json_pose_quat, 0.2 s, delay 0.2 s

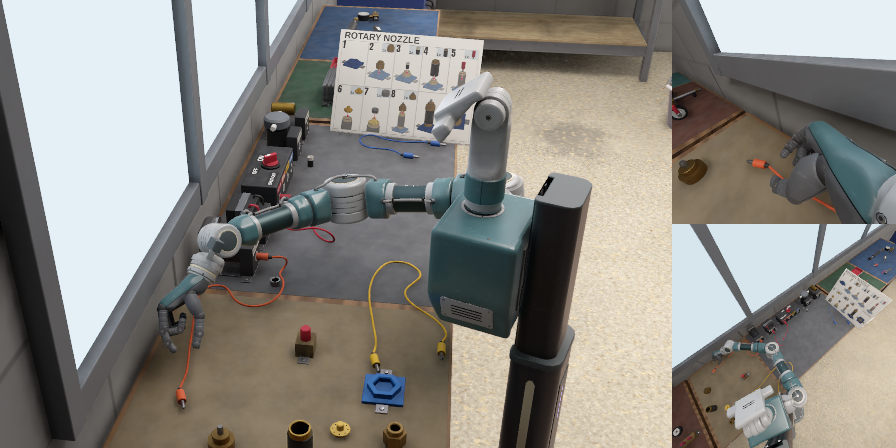R 524 338 77, -47 49 -73, 73 68 -2, 16, tips 15 25 124, 15 69 125, 6 43 74, -10 40 66, -21 40 59. Base. Camera -312 1356 1128, 38 -77 -52, -89 -45 0
{"arm": {"position": [0.524, 0.338, 0.077], "rotation": [0.340, -0.375, -0.851, -0.140], "gripper": 0.016, "thumb": [0.015, 0.025, 0.124], "index": [0.015, 0.069, 0.125], "middle": [0.006, 0.043, 0.074], "ring": [-0.010, 0.040, 0.066], "little": [-0.021, 0.040, 0.059]}, "base": [0.000, 0.000, 0.000]}

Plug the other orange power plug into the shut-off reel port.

{"arm": {"position": [0.521, 0.369, 0.053], "rotation": [0.340, -0.366, -0.855, -0.139], "thumb": [0.014, 0.025, 0.124], "little": [-0.022, 0.040, 0.059]}}
